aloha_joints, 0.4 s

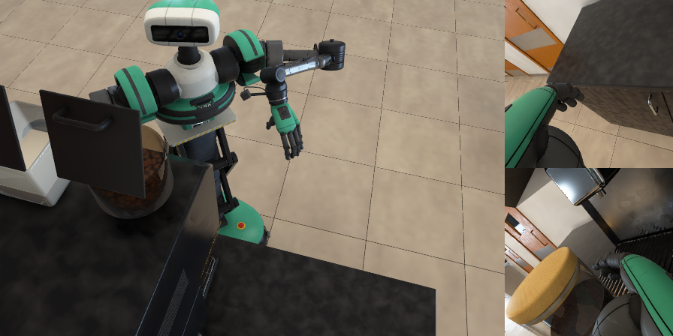R joints 58 94 -109 129 -82 -36 -131, 381 -226 111, 46 86 -22, 88 -47 1, 96, tips 15 -21 118, 21 114 119, 4 115 121, -12 116 117, -28 110 99. L joints 92 63 -65 139 77 -94 71, 354 140 292, -2 -4 -100, -100 5 1, 96, tips 15 23 118, 21 -116 118, 4 -117 119, -13 -117 115, -28 -113 96. Torso joints 441. Camera 1039 -364 1314, -50 30 -81, 50 87 1
[1.611, 1.094, -1.141, 2.422, 1.336, -1.639, 1.241, 1.00, 0.015, 0.023, 0.118, 0.021, -0.116, 0.118, 0.004, -0.117, 0.119, -0.013, -0.117, 0.115, -0.028, -0.113, 0.096, 1.015, 1.636, -1.895, 2.258, -1.439, -0.624, -2.292, 1.00, 0.015, -0.021, 0.118, 0.021, 0.114, 0.119, 0.004, 0.115, 0.121, -0.012, 0.116, 0.117, -0.028, 0.110, 0.099, 0.441]

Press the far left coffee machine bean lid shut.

[1.610, 1.094, -1.142, 2.419, 1.335, -1.638, 1.238, 1.00, 0.015, 0.022, 0.117, 0.021, -0.116, 0.118, 0.004, -0.116, 0.120, -0.013, -0.117, 0.115, -0.028, -0.114, 0.095, 0.976, 1.847, -1.880, 2.292, -1.769, -0.690, -2.009, 1.00, 0.015, -0.024, 0.116, 0.021, 0.118, 0.117, 0.004, 0.118, 0.118, -0.012, 0.119, 0.114, -0.029, 0.116, 0.093, 0.441]
